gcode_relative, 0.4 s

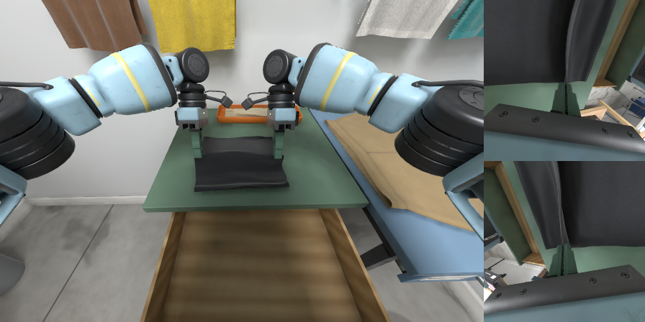R 572 -100 850, -44 -1 -90, 90 2 -44, 2. L 574 119 853, -43 -1 -90, -90 0 43, 2. Base. Head 0 45. Camera 242 0 1153, 71 0 -71, 0 -100 0

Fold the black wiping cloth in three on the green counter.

T1 G91 G1 X8.6 Y1.0 Z-14.7 A0.2 B3.2 C0.0 S7.8
T2 G91 G1 X8.5 Y-0.1 Z-14.0 A-0.2 B3.2 C0.1 S7.7
